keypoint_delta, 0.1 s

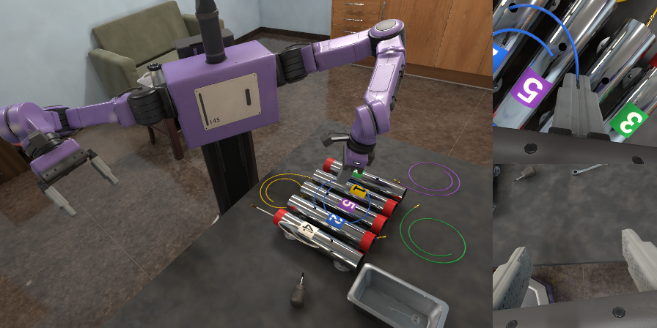R -393 428 444, 57 71 -42, -59 0 -81, 94. L 193 625 618, -25 97 6, 24 0 97, 2. Base. Camera 737, -9 65 75, 99 13 0

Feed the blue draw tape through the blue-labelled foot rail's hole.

R500500500 L462495502531507483540507491 B500500500
